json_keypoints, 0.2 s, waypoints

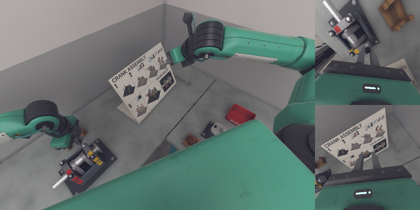R 535 -261 356, 69 11 -71, 16 -99 0, 25. L 422 204 157, 0 0 -100, 96 -28 0, 16. Base. Head -22 54. Camera 123 -28 682, 54 -22 -81, -37 -93 0
{"right": {"points": [451.9, -273.6, 441.2, 531.4, -238.5, 355.5, 538.4, -283.1, 355.6]}, "left": {"points": [421.7, 203.3, 276.6, 438.8, 198.7, 156.5, 404.3, 208.6, 156.6]}, "base": [0.0, 0.0, 0.000], "head": [-0.384, 0.942]}

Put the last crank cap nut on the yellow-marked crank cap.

{"right": {"points": [451.7, -273.6, 441.3, 531.2, -238.4, 355.6, 538.2, -283.0, 355.7]}, "left": {"points": [420.3, 203.4, 266.8, 430.1, 200.9, 146.8, 410.9, 206.4, 146.8]}, "head": [-0.385, 0.942]}
